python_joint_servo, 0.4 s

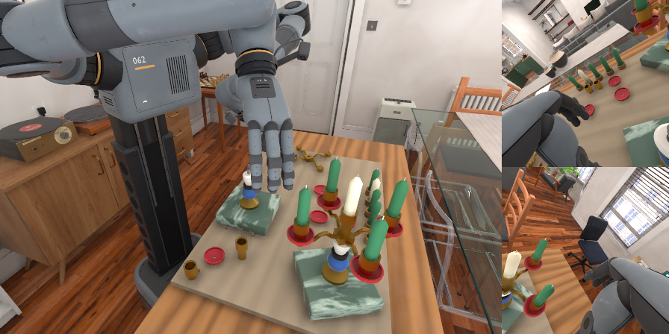R joints 96 54 -74 81 -113 95 -96, 639 -136 339, 0 0 -100, 76 -65 0, 96, tips 17 -13 122, 29 106 123, 6 107 125, -18 107 121. L joints 94 59 -96 125 -119 91 -51, 434 123 161, 2 0 -100, -77 -64 -2, 71, tips 16 -3 124, 28 -90 125, 6 -91 125, -13 -40 67. Torso joints 741. Base. Camera 869 -441 567, -57 63 -53, 75 67 -1
right.servo_j([1.667, 0.940, -1.289, 1.421, -1.981, 1.662, -1.668])
right.gripper.move(0.096)
right.move_thumb(0.017, -0.013, 0.122)
right.move_index(0.029, 0.106, 0.123)
right.move_middle(0.006, 0.107, 0.125)
right.move_ring(-0.018, 0.107, 0.121)
left.servo_j([1.643, 1.024, -1.682, 2.190, -2.077, 1.583, -0.888])
left.gripper.move(0.071)
left.move_thumb(0.016, -0.003, 0.124)
left.move_index(0.028, -0.090, 0.125)
left.move_middle(0.006, -0.091, 0.125)
left.move_ring(-0.013, -0.040, 0.067)
torso.move(0.741)
base.move(0.000, 0.000, 0.000)

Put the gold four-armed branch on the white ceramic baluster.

left.gripper.move(0.068)
left.move_thumb(0.017, 0.009, 0.123)
left.move_index(0.029, -0.102, 0.125)
left.move_middle(0.006, -0.052, 0.098)
